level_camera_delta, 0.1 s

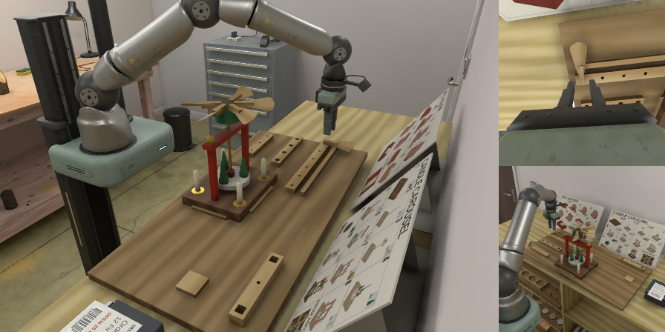R 231 430 1011, 1 100 2, -50 2 -86, 28. Base. Camera 1381, -1 48 88, 100 1 0

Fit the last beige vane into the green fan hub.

R500504500500500499500 B500500500
